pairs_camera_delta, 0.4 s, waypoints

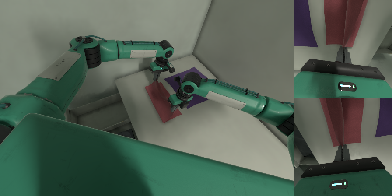R 146 60 669, -17 59 79, 90 -23 37, 4. L 56 -126 788, -18 60 78, -90 23 -38, 3. Base. Head 14 57. Camera 1480, 0 -54 -84

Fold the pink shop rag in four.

R: position x=+31 y=+12 z=+41 rotation rx=-1.9 ry=-3.7 rz=+2.3 grip=+2 | L: position x=+31 y=+13 z=+42 rotation rx=-1.7 ry=-3.4 rz=+2.1 grip=+3 | base forward=+0 left=+0 turn_left=+0.0
